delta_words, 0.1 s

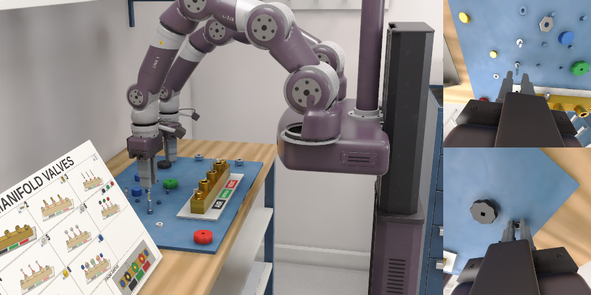R -177 565 1710, 0 100 0, -46 0 89, 15. L -193 491 1293, 0 100 0, 33 0 94, 20. Base. Camera 590, -1 30 95, 100 2 0

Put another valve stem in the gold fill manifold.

R right 0 close 4 L left 1 down 3 away 1 B500500500
